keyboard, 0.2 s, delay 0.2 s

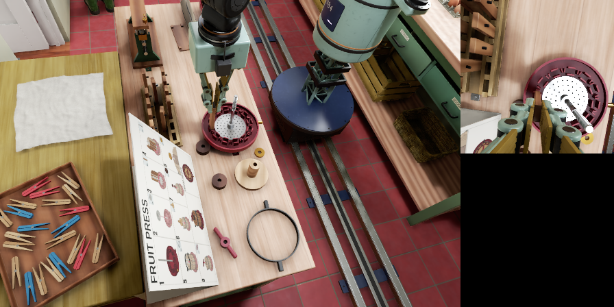R 22 652 529, 0 100 0, 97 0 25, 9. Camera 816, 9 87 49, 99 -11 0

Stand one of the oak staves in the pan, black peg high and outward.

> f5 x9
